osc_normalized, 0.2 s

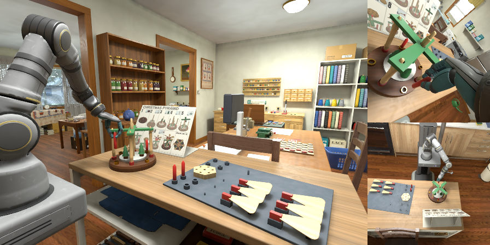R 451 139 1000, 2 -3 -100, 69 -72 3, 6, tips 13 30 104, 20 49 105, 5 49 105. Base. Camera -77 -561 1190, 84 53 -16, 53 -85 0

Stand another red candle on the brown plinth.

[0.003, 0.000, -0.141, 0.000, 0.000, 0.000, 1.00, 0.000, 0.000, 0.000, 0.000, 0.000, 0.000, 0.000, 0.000, 0.000, 0.000, 0.000, 0.000]
